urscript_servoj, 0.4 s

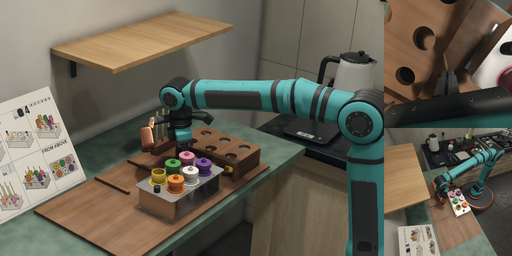R joints -26 4 97 -6 86 -35, 620 247 940, -7 -15 -99, -88 48 -1, 4. Camera -778 1282 1885, 72 -54 -43, -58 -81 4
servoj([-0.4537, 0.0761, 1.6981, -0.1025, 1.4952, -0.6052])
rq_move(245)

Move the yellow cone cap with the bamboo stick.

servoj([-0.4281, 0.0755, 1.6994, -0.0442, 1.5263, -0.2221])
rq_move(254)
